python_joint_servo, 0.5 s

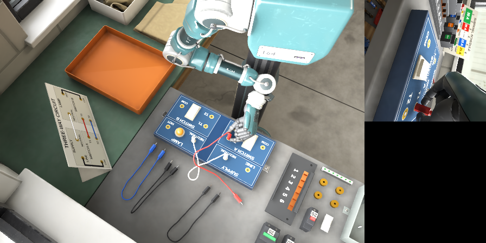R joints -17 26 -79 108 -70 -93 34, 170 -68 48, 38 -72 -59, 86 51 -7, 5, tips 14 33 123, 15 62 125, 7 45 62, -10 44 56, -22 42 51. Torso joints 882. Base. Camera 634 -103 1113, -41 -13 -90, -21 98 -5
arm.servo_j([-0.290, 0.453, -1.378, 1.880, -1.215, -1.627, 0.602])
arm.gripper.move(0.005)
arm.move_thumb(0.014, 0.033, 0.123)
arm.move_index(0.015, 0.062, 0.125)
arm.move_middle(0.007, 0.045, 0.062)
arm.move_ring(-0.010, 0.044, 0.056)
arm.move_little(-0.022, 0.042, 0.051)
torso.move(0.882)
base.move(0.000, 0.000, 0.000)

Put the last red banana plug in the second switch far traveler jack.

arm.servo_j([-0.293, 0.446, -1.381, 1.879, -1.220, -1.631, 0.598])
arm.gripper.move(0.015)
arm.move_thumb(0.015, 0.025, 0.124)
arm.move_index(0.015, 0.068, 0.125)
arm.move_middle(0.006, 0.044, 0.070)
arm.move_ring(-0.010, 0.042, 0.064)
arm.move_little(-0.021, 0.040, 0.056)
